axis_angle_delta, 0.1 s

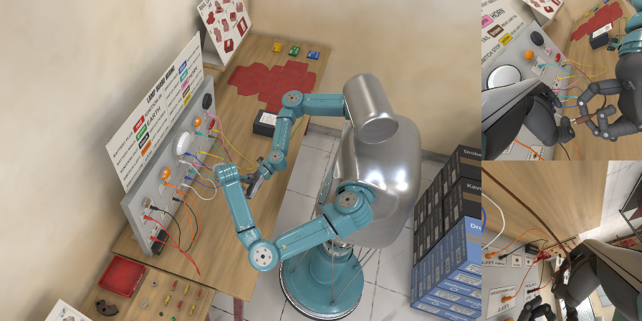R 487 152 215, 88 46 9, -27 66 -70, 1, tips 18 35 106, 19 56 108, 7 45 63. L 515 146 236, 0 0 -100, -64 77 0, 12, tips 18 -28 107, 17 -66 108, 6 -43 74. Base. Camera 200 877 1329, 20 -61 -77, -95 -32 0

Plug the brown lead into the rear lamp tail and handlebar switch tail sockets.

right position: 0.5 -3.4 0.2; rotation: -0.06 0.19 -0.98 2.5; gripper: 0.0; thumb: 0.2 1.8 -1.1; index: 0.4 -1.8 -1.3; middle: 0.0 0.0 0.0
left position: 0.8 -0.4 -0.6; rotation: 0.03 -0.09 1.00 5.5; gripper: 1.2; thumb: 0.0 0.0 0.0; index: 0.0 0.0 -0.1; middle: 0.0 -0.1 0.0
base: 0.0 0.0 0.0
